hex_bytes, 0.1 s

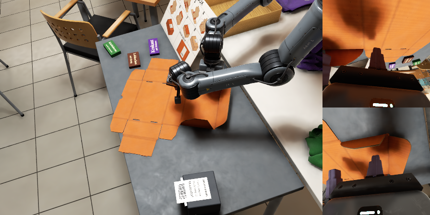R 97 988 860, -6 98 -20, 98 2 -22, 0. L -39 982 869, -9 89 45, -95 -22 24, 0. Base. Camera 1052, -9 79 61, 99 11 0

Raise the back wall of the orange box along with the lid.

7D97667788257F9748FFF83C7CB7BC7B8808727CC3800800800
